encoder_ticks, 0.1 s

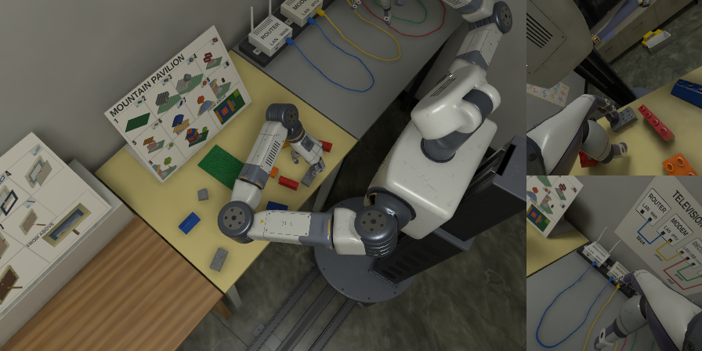R joints -3 82 40 127 85 -94 31, 402 -400 255, 0 0 -100, 100 0 0, 96, tips 15 -12 123, 21 106 124, 4 106 125, -13 107 122, -28 104 102. L joints 70 27 -78 110 112 -101 -91, 333 62 43, 0 0 -100, 100 3 0, 49, tips 15 -15 124, 24 -79 125, 7 -79 125, -10 -40 66, -22 -39 60. Torso joints 558. Base. Camera 148 585 1252, 21 -32 -92, -83 -56 0
2017,2981,2509,3489,3019,978,2404,96,15,-12,123,21,106,124,4,106,125,-13,107,122,-28,104,102,2850,2355,1157,3303,3320,900,1010,49,15,-15,124,24,-79,125,7,-79,125,-10,-40,66,-22,-39,60,558,0,0,2048

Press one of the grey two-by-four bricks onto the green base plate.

2017,2982,2509,3488,3021,978,2404,96,15,-12,123,21,106,124,4,106,125,-13,107,122,-28,104,102,2855,2341,1143,3295,3322,884,981,48,15,-15,124,23,-79,125,7,-79,125,-10,-40,66,-21,-39,59,557,0,0,2048
